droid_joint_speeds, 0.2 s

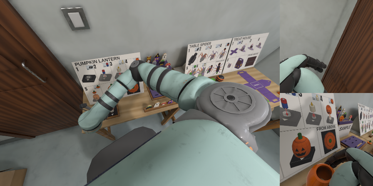R joints 76 12 -96 100 162 157 -47, 383 -22 103, 51 6 -86, 13 -99 0, 51, tips 12 7 105, 17 70 105, 3 71 105. L joints 47 141 7 139 -119 95 -46, 332 322 615, 92 -8 -39, -8 -100 0, 81, tips 13 10 103, 18 -89 104, 3 -89 105. Torso joints 315. Base. Head -32 54. Camera 82 -37 631, 45 -31 -84, -53 -85 3

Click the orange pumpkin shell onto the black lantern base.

[-0.03, -0.10, 0.02, -0.21, 0.04, 0.09, 0.03, 0.55, 0.000, 0.000, 0.000, 0.000, 0.000, 0.000, 0.000, 0.000, 0.000, -0.01, 0.00, 0.01, 0.00, 0.00, 0.00, 0.00, 0.00, 0.000, 0.000, 0.000, 0.000, 0.000, 0.000, 0.000, 0.000, 0.000, 0.000, 0.000, 0.000, 0.00, 0.00, 0.00]
